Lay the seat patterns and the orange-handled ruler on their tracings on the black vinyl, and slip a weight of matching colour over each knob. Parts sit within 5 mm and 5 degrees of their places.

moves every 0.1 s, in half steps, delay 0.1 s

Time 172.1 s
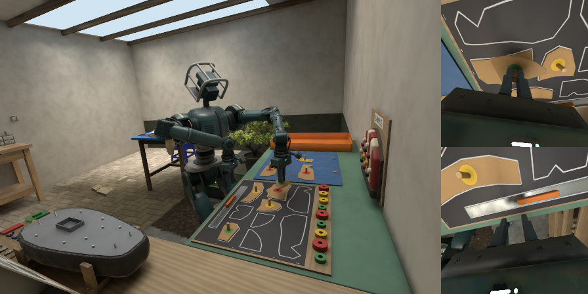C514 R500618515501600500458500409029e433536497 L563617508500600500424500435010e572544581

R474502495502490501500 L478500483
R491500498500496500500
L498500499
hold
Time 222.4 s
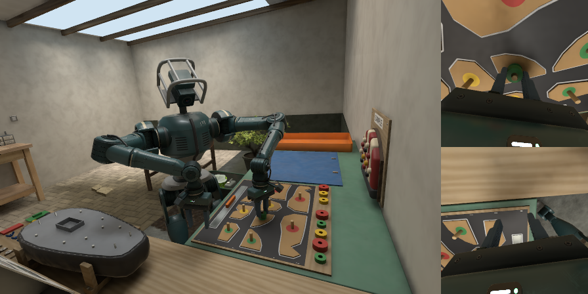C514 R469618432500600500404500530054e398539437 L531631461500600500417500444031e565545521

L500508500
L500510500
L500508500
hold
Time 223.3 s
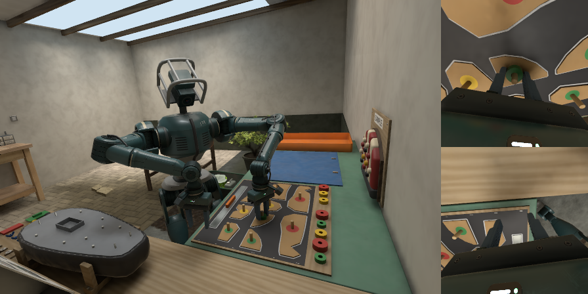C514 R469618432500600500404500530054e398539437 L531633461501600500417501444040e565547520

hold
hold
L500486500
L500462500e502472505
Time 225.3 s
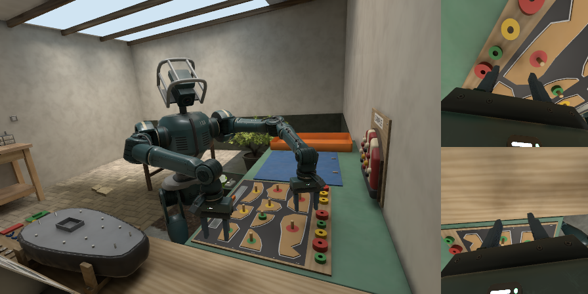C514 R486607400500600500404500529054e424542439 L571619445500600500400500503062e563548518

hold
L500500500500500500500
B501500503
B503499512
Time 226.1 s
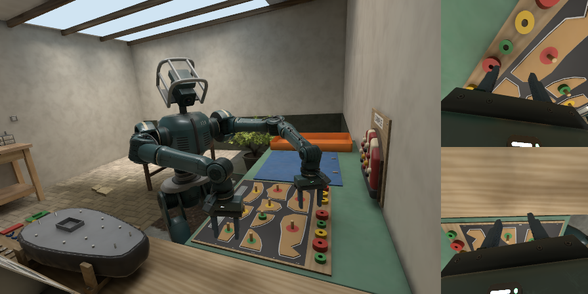C514 R497607400500600500403500523054e431542435 L578619451500600500400500496062e565548523

B519492566
L500500500 B520491571
B521490574
B521490574
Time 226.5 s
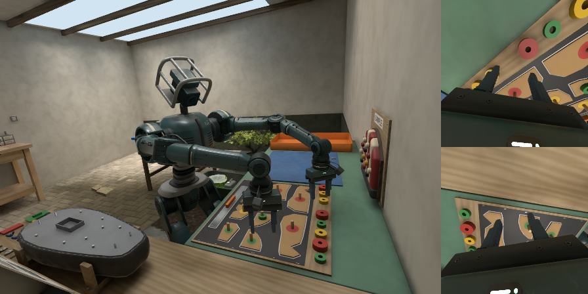C514 R527607404500600500400500503054e456542425 L597619470500600500403500477062e569548538

B520491572
B519492567
B517492560
B514493551
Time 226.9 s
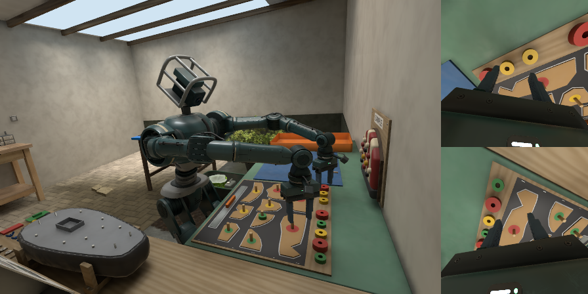C514 R559607415500600500402500481054e485542421 L612619495500600500410500456062e570548556

B511495541
B508496529
B505498516
hold
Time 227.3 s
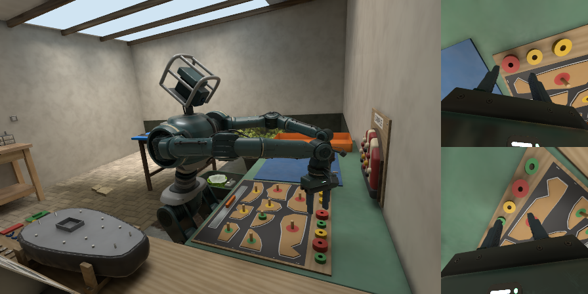C514 R576608425500600500405500468054e502542421 L618619511500600500417500444062e569548566

hold
hold
hold
hold
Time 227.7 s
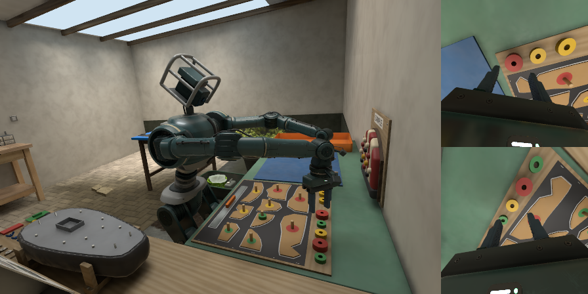C514 R577607426500600500405500467054e503542421 L619619512500600500417500444062e569548567

R504508500 L502510499
R507520501 L504524498500502500500
R507534501 L504538498
R504546500 L503546501
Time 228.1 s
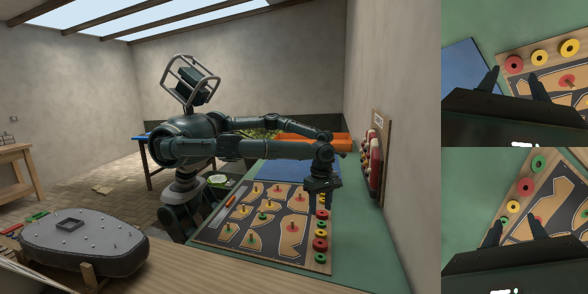C514 R578610426500600500405500467054e504544422 L619623512500600500417500444062e569550566

R503554501499500498500 L500548500
R500558500 L500544500
R500558500 L500534500
R500556500 L500522500
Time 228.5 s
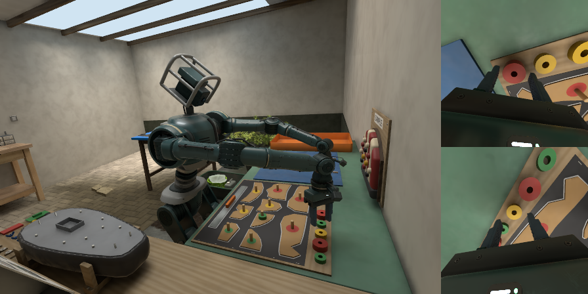C514 R578622426501600500405500468054e505550423 L619633512500600500417500444062e568556564

R500548500 L500510500
R500540500
R500528500
R500518500
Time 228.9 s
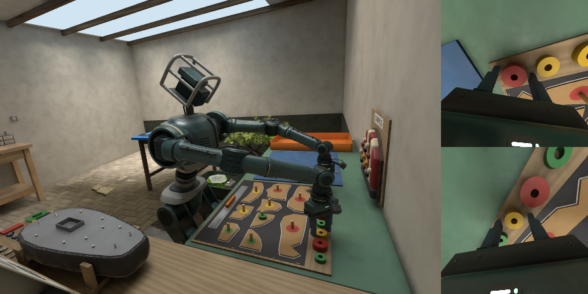C514 R578632426501600500405500468054e506556425 L619635512500600500417500445062e568558563

hold
hold
hold
R500500500500500500473 L500500500500500500473
hold
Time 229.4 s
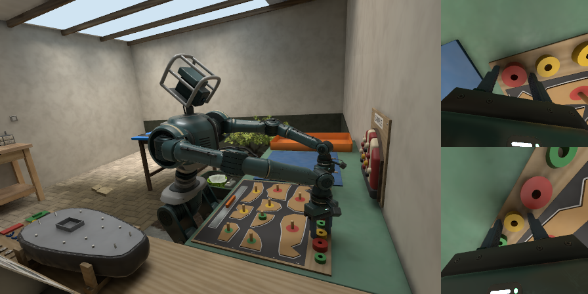C514 R578634426501600500405501467054e506558426 L619635512500600500417500444062e568558563

hold
hold
hold
hold
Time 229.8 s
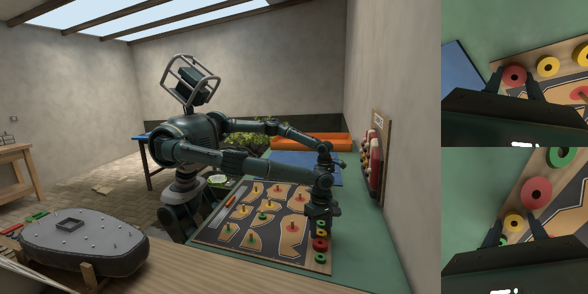C514 R578634426501600500405501467054e506558426 L619634512500600500417500444046e568558563

hold
hold
hold
hold
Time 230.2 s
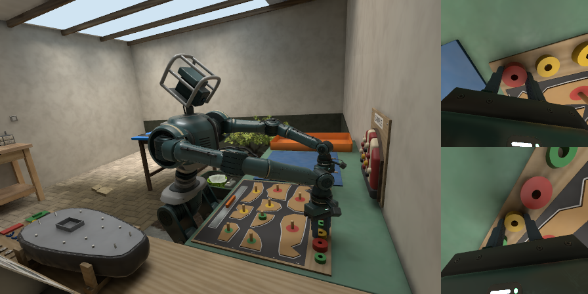C514 R578634426501600500405501467039e506558426 L619634512500600500417500445046e568558563

R500484500 L500486500
R500458500 L500458500
R497436504500498500500 L498434501e502458519
R490430507500494500500 L492428502e504452522
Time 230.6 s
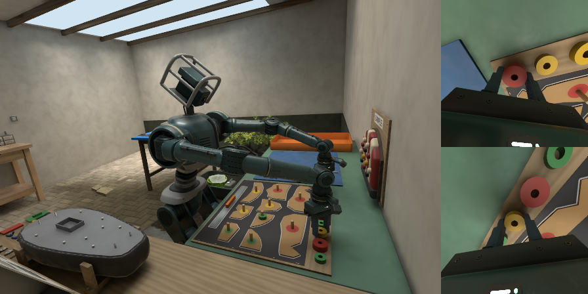C514 R579630426501600500405501467039e506555425 L619631512500600501417500444046e568556564

R474442519500486500500 L477442502
R451462537501472502500 L458462505
R432478553501460502500 L440480509
R422486563501454502500e458466460 L432488511
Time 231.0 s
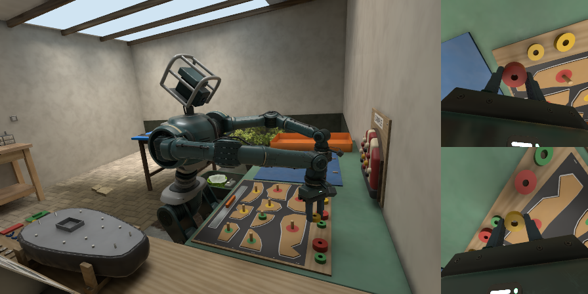C514 R573618431501600499410500456039e500546418 L614619513500600500417500445046e569547571

R419492566501452502500e462470467 L429492510
R417494567503452501500e466480472 L427494511
R417496567503452501500e472484478 L427498509498500501500
R417498567501452502500e480486485 L427498509
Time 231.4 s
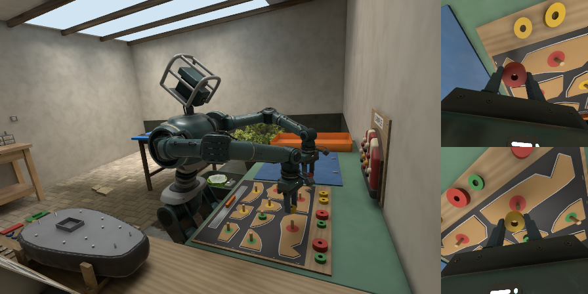C514 R555616445501600500431500427039e492540410 L599617516500600500417500444046e568543582

R415500568501450502500e487492491 L427500511
R417502567501450502500e490490494 L429500510
R417504567501452502500 L427502511
R417506567500452500500 L427502511e495492513
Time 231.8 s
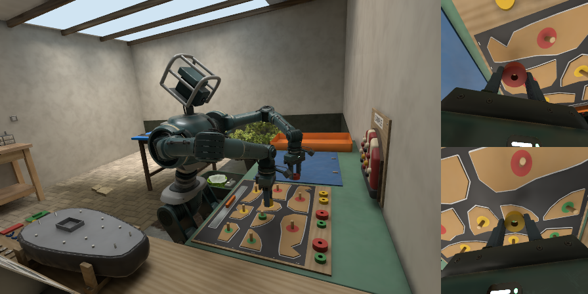C514 R536616460500600500463500407039e488537407 L582617518500600500417500444046e566541589

R422508564500454500500 L431506509e496492511
R429516559501458502500 L435512509e497498508
R444520545501466502500 L451518508500500500500
R467518527501480502500 L471518505
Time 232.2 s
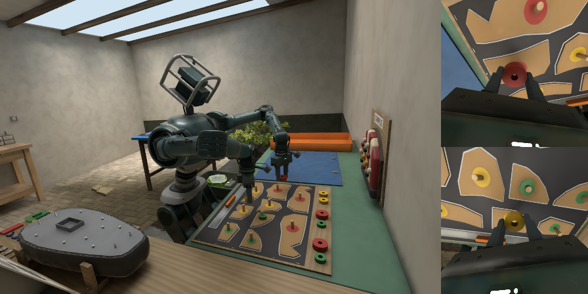C514 R519618474500600500497500400039e491537410 L567619520500600500417500444046e566540592

R484514512501492502500 L486514503
R494510505 L496508500
L499504498
hold
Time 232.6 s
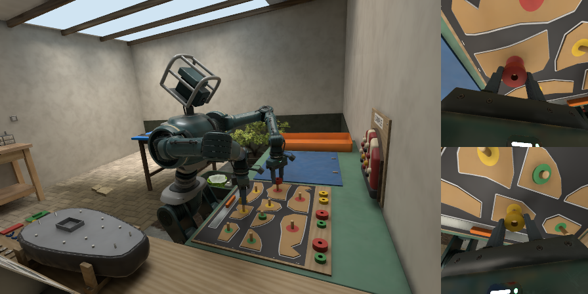C514 R514622478499600500507500400039e494539411 L563623521500600500417500444046e566542592

R502500499
hold
hold
R500500500499500498500
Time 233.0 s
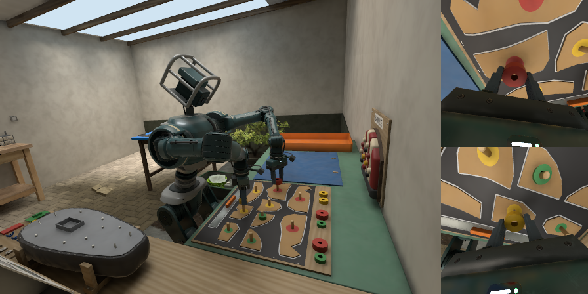C514 R515622478499600500507500400039e494540411 L563623521500600500417500444046e566542591

R500502500500500496500 L498500501
R498504501 L498504501
R498508501 L500508500
R500510500 L500510500
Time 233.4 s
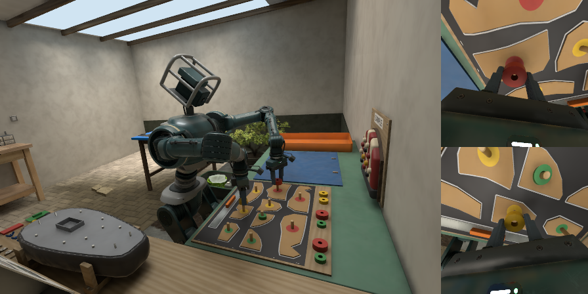C514 R514623478501600500507500400039e494540411 L563624521500600500417500444046e566542591

R500510500 L500510500
R500510500 L500510500
R500510500 L500510500
R500508500 L498510501
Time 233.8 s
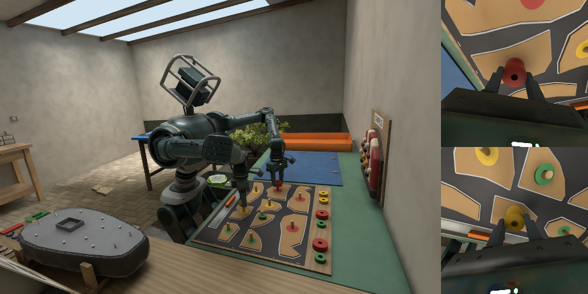C514 R515625478501600500507500400039e494542412 L563626521500600500417500444046e566543591

R500508500 L498508501
R500510500 L500508500
R500510500 L500510500
R500510500 L500510500
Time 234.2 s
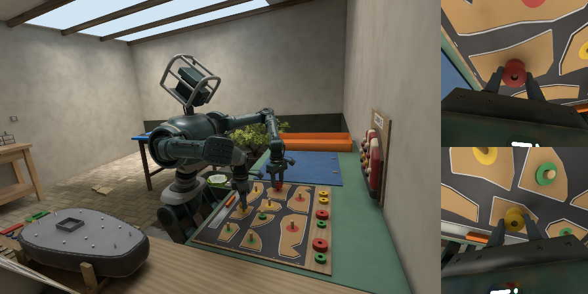C514 R515628478501600500507500400039e495543412 L563629521500600500417500444046e566545591

R500510500 L500510500
R500508500 L500510500
R500508500 L500510500
R500510500 L500508500
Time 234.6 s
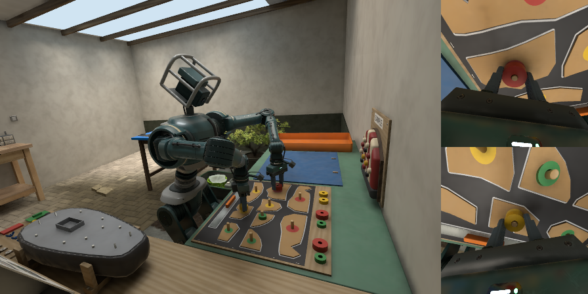C514 R515630478501600500507500400039e495544412 L563631521500600500417500444046e566546590

R500510500 L500508500
R500510500 L500506500
R500510500
R500506500
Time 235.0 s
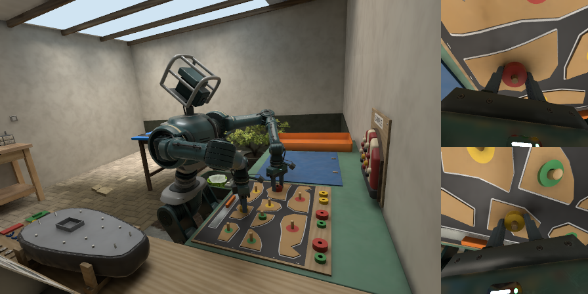C514 R515632478501600500507500400039e495546412 L563633521500600500417500444046e567547590

hold
hold
R498500501500498500523 L500500500501500502516
hold
R500500500500500500500
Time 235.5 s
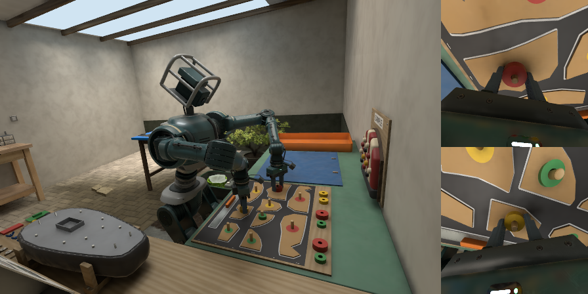C514 R515633478501600500507500400042e495547412 L563633521500600500417500444046e567547590

hold
hold
hold
R500496500 L500496500
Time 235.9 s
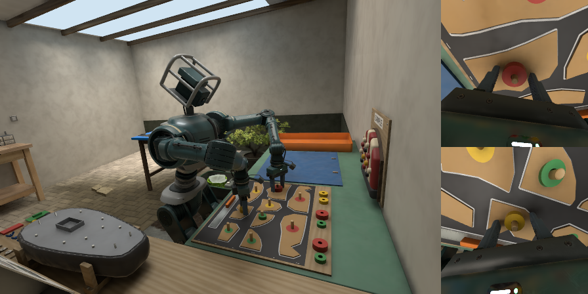C514 R515633478501600500507500400062e496547412 L563633521499600500417500444062e567547589

R500474500 L500476500
R501452497 L499452498
R505440493500504500500e488456493 L503440492e495466504
R514442484500508500500 L507444483499500498500
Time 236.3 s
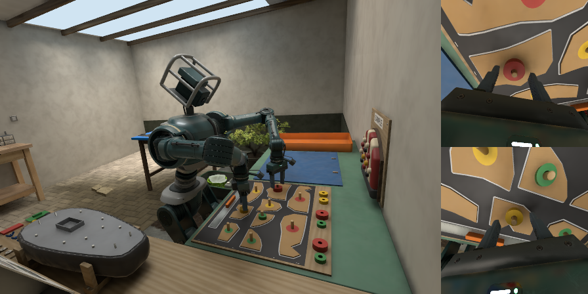C514 R515626477501600500507500400062e494543412 L563626520499600500417500444062e566545591

R533458462498518501500 L517460461496500497500
R553476439498528501500 L526478439496500497500
R566486426500534500500 L533488422496502495500
R571490417500536500500 L535492416494500496500
